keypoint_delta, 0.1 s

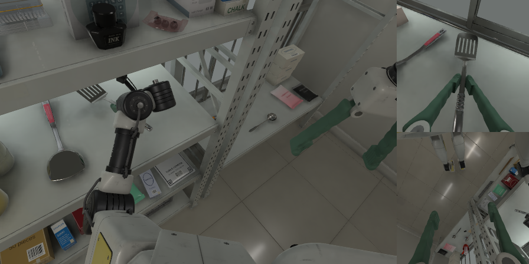R 292 310 223, 0 100 0, -99 0 12, 124. L -190 637 579, -63 67 40, 54 0 84, 11. Camera 699, 12 78 61, 99 -15 0

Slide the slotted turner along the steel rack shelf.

R500500500 L505499506496502491508502509
